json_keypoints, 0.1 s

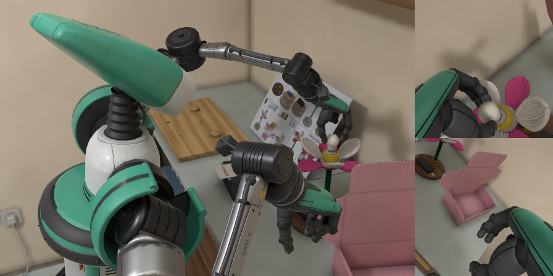R 278 -319 1136, -1 0 -100, 96 30 -1, 37, tips 15 21 124, 24 73 126, 6 73 126, -10 40 66, -21 39 60. L 587 71 1066, 0 0 -100, -100 6 0, 26, tips 15 -25 124, 23 -67 125, 6 -66 125, -10 -42 57, -22 -41 51. Base. Camera -39 -837 1649, 26 84 -47, 95 -32 -4
{"right": {"points": [278.3, -318.7, 1255.6, 250.4, -327.6, 1135.8, 305.0, -310.7, 1135.4], "thumb": [15.1, 20.5, 124.4], "index": [23.8, 72.7, 125.5], "middle": [6.2, 72.5, 125.5], "ring": [-9.7, 40.1, 65.7], "little": [-21.5, 39.3, 59.5]}, "left": {"points": [587.8, 71.0, 1185.6, 564.2, 72.7, 1065.7, 610.6, 69.9, 1065.6], "thumb": [14.8, -25.2, 124.2], "index": [23.3, -67.0, 125.2], "middle": [6.2, -66.3, 124.9], "ring": [-10.4, -41.6, 56.5], "little": [-21.7, -41.4, 51.4]}, "base": [0.0, 0.0, 0.000]}

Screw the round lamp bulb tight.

{"right": {"points": [279.3, -319.0, 1255.1, 251.2, -327.9, 1135.3, 305.9, -311.0, 1134.9], "thumb": [14.8, 20.3, 124.6], "index": [24.4, 72.0, 125.7], "ring": [-9.7, 40.0, 65.7], "little": [-21.3, 39.3, 59.6]}, "left": {"points": [589.7, 71.0, 1183.3, 575.3, 79.2, 1063.4, 603.1, 63.1, 1063.2], "thumb": [16.1, -38.8, 120.8], "index": [22.6, -61.4, 123.9], "middle": [6.2, -61.6, 122.8], "ring": [-10.4, -42.6, 56.0], "little": [-21.5, -41.8, 50.9]}, "base": [-0.1, -0.1, 0.000]}
